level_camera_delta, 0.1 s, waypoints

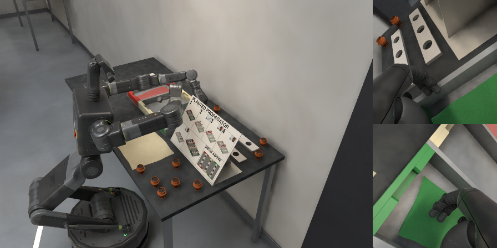R -69 1092 1561, 26 94 -24, -48 34 81, 50, tips 15 14 124, 24 79 125, 6 80 125, -10 40 66, -21 39 60. L 77 1085 1648, -3 100 4, -54 -5 84, 52, tips 15 -14 124, 24 -79 125, 6 -85 125, -10 -40 66, -21 -39 59. Base. Camera 1157, 0 59 81, 100 -1 0

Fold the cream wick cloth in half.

R500485500500500501499t500500500i500499500m500500500r500501500l501500500 L495485505501500500498t500500500i500501500m500505500r500500500l500500500 B500500501
